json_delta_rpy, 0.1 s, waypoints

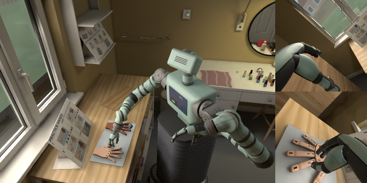R 518 -95 856, 1 1 -100, 92 40 1, 20, tips 12 23 104, 18 56 106, 3 56 106. L 355 363 1250, 38 -18 -91, -82 38 -42, 81, tips 13 10 103, 18 -89 104, 3 -90 105. Base. Camera 783 802 1930, -37 -73 -58, -88 47 -3

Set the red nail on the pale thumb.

{"right": {"position": {"x": -30.4, "y": -44.6, "z": 6.7}, "rotation": {"roll": -0.6, "pitch": 0.7, "yaw": -0.9}, "thumb": {"thumb_x": 0.2, "thumb_y": 0.1, "thumb_z": 0.0}, "index": {"index_x": 0.0, "index_y": 0.1, "index_z": 0.0}, "middle": {"middle_x": 0.0, "middle_y": -0.4, "middle_z": 0.0}}, "left": {"position": {"x": 0.2, "y": -0.1, "z": 0.0}, "rotation": {"roll": 0.2, "pitch": 0.1, "yaw": 0.1}, "thumb": {"thumb_x": -0.1, "thumb_y": 0.0, "thumb_z": 0.0}, "index": {"index_x": 0.1, "index_y": 0.0, "index_z": 0.0}}}
